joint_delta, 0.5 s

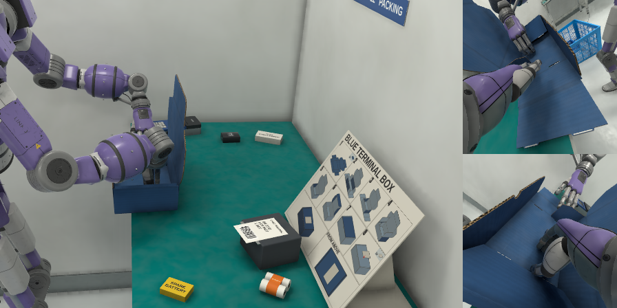R joints 37 14 -38 80 57 -76 -62, 407 -8 838, 1 -4 -100, -4 100 -4, 37, tips 15 21 124, 20 73 125, 4 73 125, -12 73 121. L joints 25 40 -17 76 83 -77 -84, 396 269 836, 1 -6 -100, -17 98 -6, 29, tips 56 -104 74, 28 -144 96, 3 -153 103, -18 -145 98. Torso joints 530. Base. Camera 337 -1369 1646, 20 87 -45, 98 -19 6

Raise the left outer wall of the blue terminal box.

R501497496492491504501506t500500500i501511502m499500501r500499500 L498473489516492515518501t500500500i499500501m502499498 B500500500
